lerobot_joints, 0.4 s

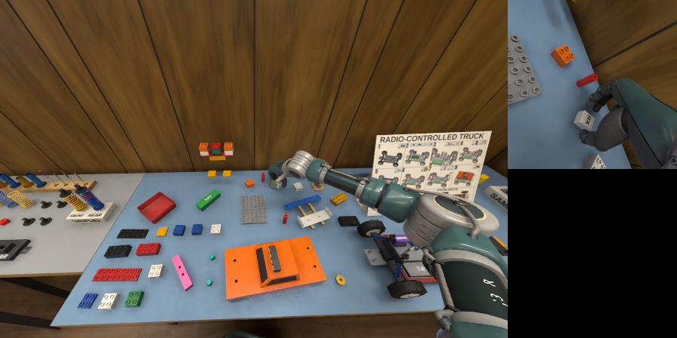R joints 78 26 -93 83 56 -46 17, 655 15 852, 20 -14 -97, 67 74 3, 38, tips 15 20 124, 24 73 126, 7 74 126, -10 40 66, -21 39 59. Torso joints 663. Base. Camera 136 15 1391, 72 15 -68, 21 -98 0
{"j1.pos": 78.4, "j2.pos": 26.3, "j3.pos": -93.2, "j4.pos": 82.8, "j5.pos": 55.6, "j6.pos": -45.6, "j7.pos": 17.4, "grip.pos": 40, "thumb_x.pos": 14.7, "thumb_y.pos": 20.3, "thumb_z.pos": 124.5, "index_x.pos": 23.9, "index_y.pos": 73.3, "index_z.pos": 126.0, "middle_x.pos": 6.5, "middle_y.pos": 73.7, "middle_z.pos": 125.7, "ring_x.pos": -9.9, "ring_y.pos": 40.0, "ring_z.pos": 65.6, "little_x.pos": -21.4, "little_y.pos": 38.8, "little_z.pos": 59.2, "t1.pos": 663.0, "forward.pos": 0.0, "left.pos": 0.0, "turn_left.pos": 0.0}

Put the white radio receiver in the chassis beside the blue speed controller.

{"j1.pos": 77.4, "j2.pos": 26.2, "j3.pos": -93.4, "j4.pos": 82.1, "j5.pos": 55.1, "j6.pos": -44.4, "j7.pos": 16.9, "grip.pos": 40, "thumb_x.pos": 14.7, "thumb_y.pos": 22.1, "thumb_z.pos": 124.5, "index_x.pos": 23.9, "index_y.pos": 70.3, "index_z.pos": 126.0, "middle_x.pos": 6.5, "middle_y.pos": 71.4, "middle_z.pos": 125.7, "ring_x.pos": -9.9, "ring_y.pos": 39.9, "ring_z.pos": 65.6, "little_x.pos": -21.2, "little_y.pos": 38.6, "little_z.pos": 59.1, "t1.pos": 663.0, "forward.pos": 0.0, "left.pos": 0.0, "turn_left.pos": 0.0}
